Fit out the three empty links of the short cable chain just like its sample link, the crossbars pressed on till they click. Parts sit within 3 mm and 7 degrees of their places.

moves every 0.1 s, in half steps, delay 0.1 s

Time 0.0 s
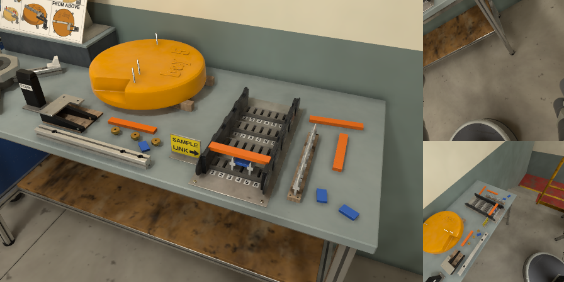C539 R538602224523566572568541440152t500408676i530590678m500590678r470590678e438527217

hold
Ri500503499r500503499
Ri500513494r500513494
Ri500520490r500520490
Ri500527483r500527483
Ri500521485r500521485
Ri500513490r500513490
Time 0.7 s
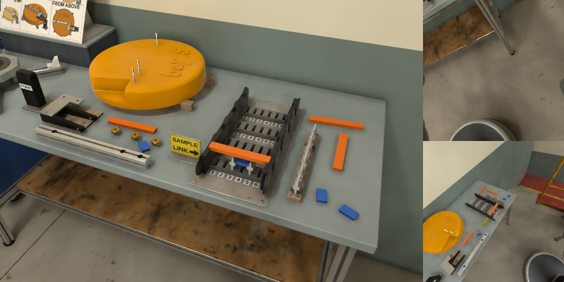C539 R538602224523566572568541440152t500407676i530618663m500590678r470618663e438527217

Ri500507494r500507494
hold
Rt500501500i500501499m500499500r500501499
R500492500t500509500m500491500
R499480503t500512500m500488500
R494460518497500499500t500511499m500489499
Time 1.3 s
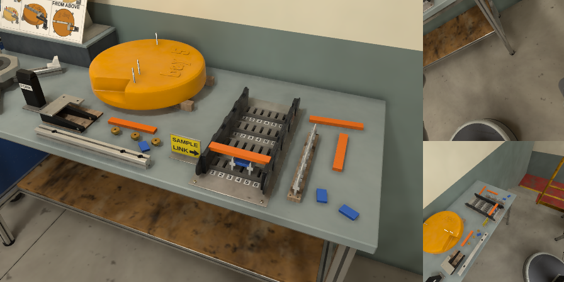C539 R538601224523566572568541440147t500413677i530625657m500584679r470625657e437527218

R486440540493498499500t500509499m500490499
R478444572488496496500t500507500m500489500
R469468599482496494500t500507500m500488500
R465488614478494494500t500507500m500488500
R463494619478494494500t500507500m500488500
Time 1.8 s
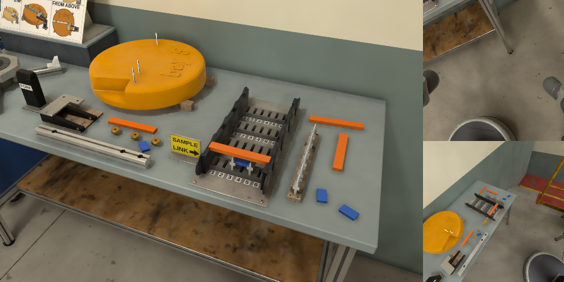C539 R533590239524571566571534438119t500425676i530625657m500567678r470625657e427521228

R464496618478494494500t500508500m500488500
R464498618479494496500t500508499m500488500
R463498619479492496500t500509499m500488500
R463498619478492494500t500509500m500488500
R463498619478494494500t500510500m500488500
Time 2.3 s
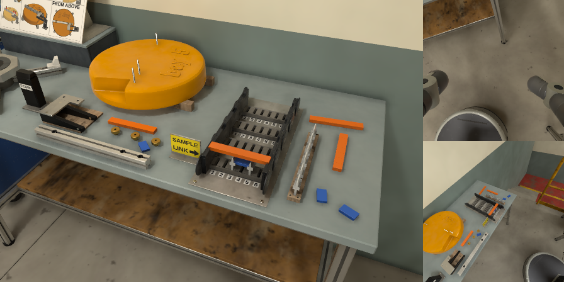C539 R522589275524583550576515437086t500437676i530625657m500547678r470625657e407516243

R464498618479494496500t500510500m500488500
R464498618480492498500t500510500m500488500
R464498618479492496500t500511500m500488500
R463498619479492496500t500512500m500488500
R461500620480492498500t500512500m500488500
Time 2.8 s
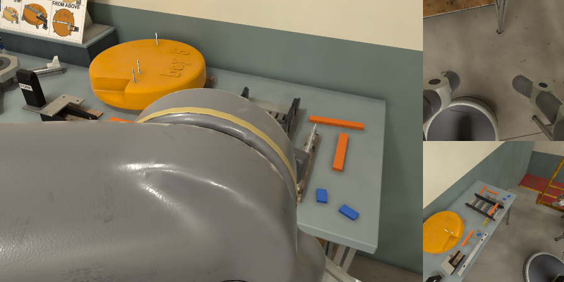C539 R513589304525590535580501440057t500450676i530625657m500530678r470625657e404516246

R465500620480492498500t500512500m500495500
R465500620480492498500t500512500m500495500
R467500609481494497500t500512500e573514526
R473500591484494498500t500512500m500498500
R484506561488496498500
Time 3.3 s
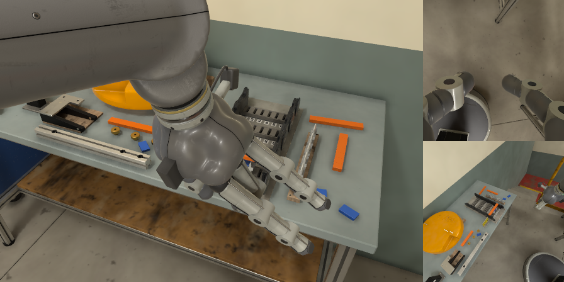C539 R502589339525595516584487448026t500469676i530625657m500519678r470625657e423519253

R491518530t500506498i500497502m500489496r500497502
R495518509500498500500t500504500i500500499m500499500r500500499
Rt500505499i500500501m500494498r500500501
Rt500511497i500497503m500487495r500497503
Rt500501500i500501500m500502500r500501500
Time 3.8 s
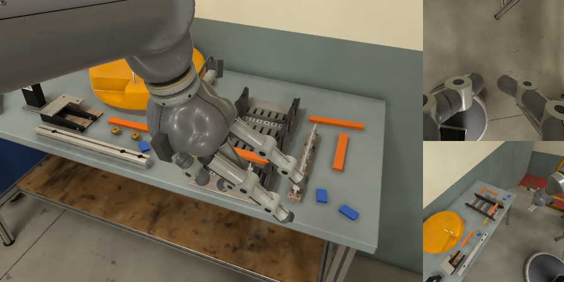C539 R501592345525596513585485450013t500477675i530623657m500514677r470623657e426520255

R500500500t500499501m500509503
Ri500502498r500502498
hold
Ri500501499r500501499
Ri500504496r500504496
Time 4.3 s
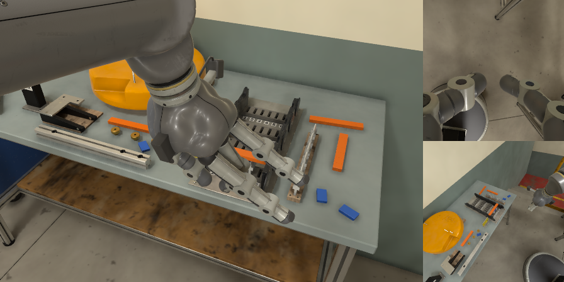C539 R501592345525596513585485450015t500479675i530622659m500518678r470622659e426520255

hold
Ri500503497r500503497
Ri500504497r500504497
hold
Ri500502498r500502498 B502500500
B508500501
B517500502
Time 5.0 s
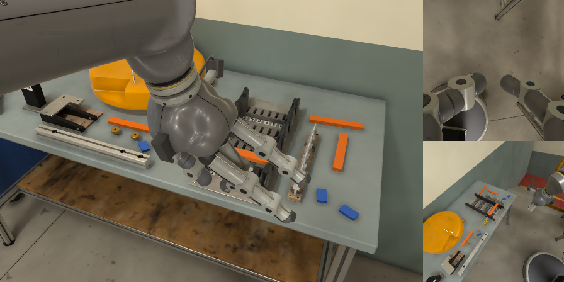C539 R501592345525596514585485450015t500479675i530625656m500518678r470625656e427520256

B526500503
B533500505
B540500506
B547500506
B553500507
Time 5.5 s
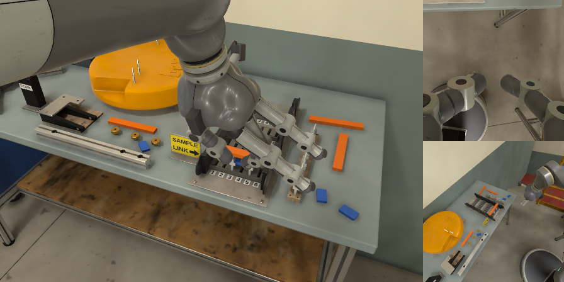C539 R513592362525596514586485451015t500479675i530625657m500518678r470625657e440520271

B558501508
B562501509
B566501507
B568500507
B569500508
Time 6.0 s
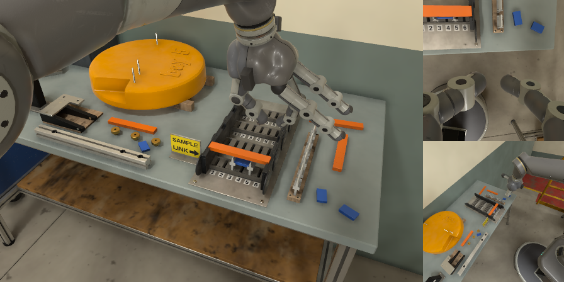C539 R533592391525596515587485454015t500479675i530625657m500518678r470625657e462520298

B570501510
B569501510
B566501508
B563501507
B559500506
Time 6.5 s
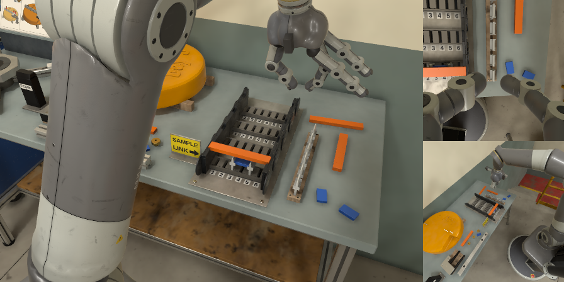C539 R552592423524596516589485457015t500479675i530625657m500518678r470625657e485520328

B555500506
B549500507
B542500506
B535500505
B528500504
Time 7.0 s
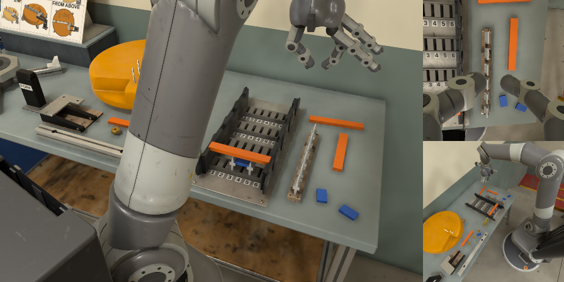C539 R565592444523596516590485459015t500479675i530625657m500518678r470625657e499520345

B520500503
B511500502
hold
hold
hold
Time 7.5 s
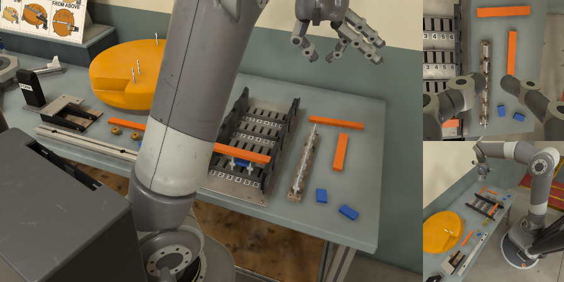C539 R568592451523596516590485460015t500479675i530625657m500518678r470625657e504520353

hold
hold
R500508500e500508500
R500522500e500522500
R500532500e500534500
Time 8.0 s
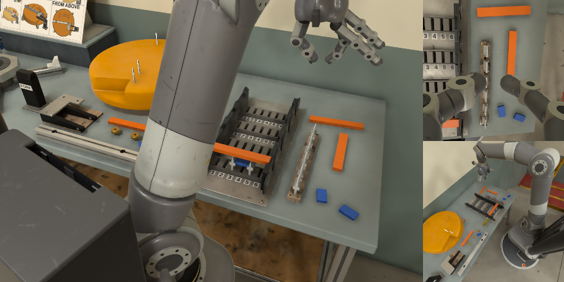C539 R568595451523596516590485460015t500479675i530625657m500518678r470625657e504522353

R500530500e500532500
R500518500e500520500
hold
hold
hold
hold
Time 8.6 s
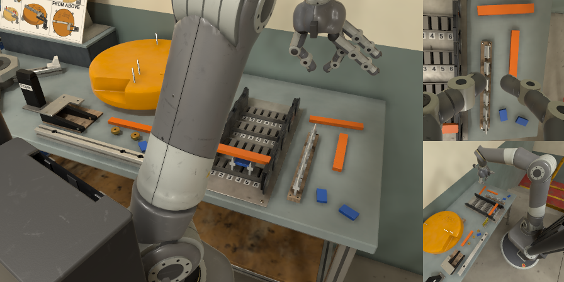C539 R568599451524596516590485460015t500479675i530625657m500518678r470625657e504527353

R501510497507500495500
R504522494514500488500
R505542491521500483500
R506564493524500479500
R506580493524500479500
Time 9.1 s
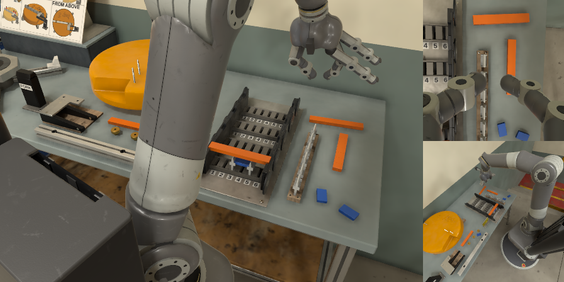C539 R570608450534589529588480457015t500479675i530625657m500518678r470625657e495524348

R501598493516500487500
R501612493508500494500
R502612499
R498596501
R496562500
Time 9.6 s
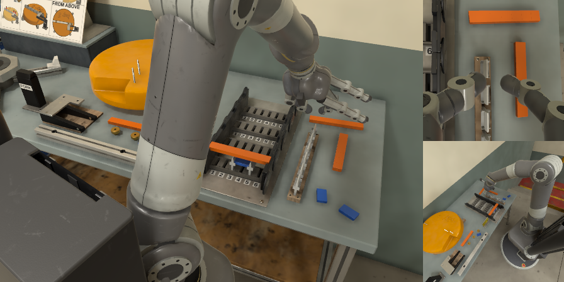C539 R570636449539585535587478456015t500479675i530625657m500518678r470625657e500526352

R497530499
R499510498
hold
hold
R503500503493500505500
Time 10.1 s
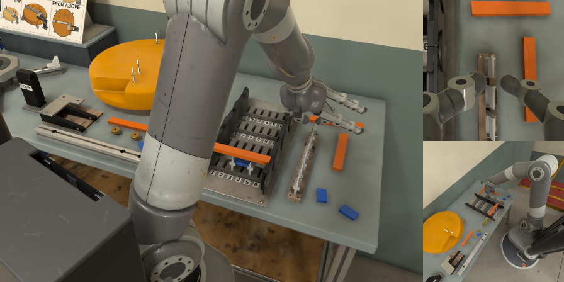C539 R570640449540585536587478456015t500479675i530625657m500518678r470625657e502526353

R509500507485500511500
R517504515474502521500
R519510520465502530500e573538556
R522518521462500533500e570550580
R517534521463500530500e567560589
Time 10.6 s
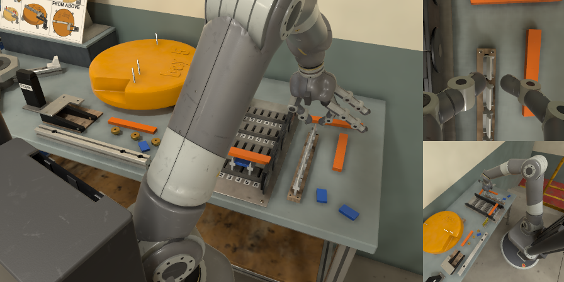C539 R574642452521597512591486460015t500479675i530625657m500518678r470625657e517534364

R515546515468502526500t500504500m500495500
R508540510480500515500
R503524503493500505500t500504500m500495500
Rt500504500m500495500
Rt500504500m500495500
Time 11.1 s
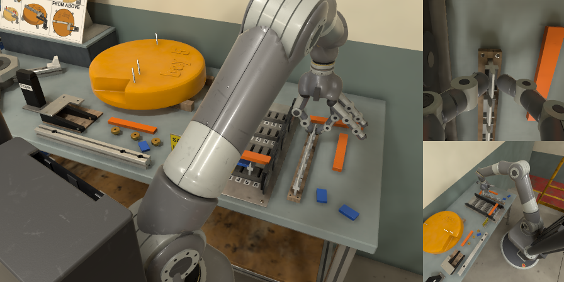C539 R576650454508600497592491461005t500484676i530625657m500513678r470625657e526544376

Rt500504500m500495500
Rt500501500i500499501m500497499r500499501
Rt500501499i500495504m500497498r500495504
Ri500494505r500494505
R500498500i500494505r500494505
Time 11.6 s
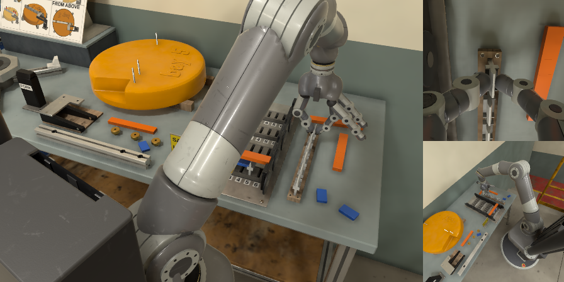C539 R576650454508600497592491461003t500485676i530621660m500511678r470621660e526544376

R500490500i500495504r500495504
R498476501
R496446500i500497502r500497502
R488424498
R465418493
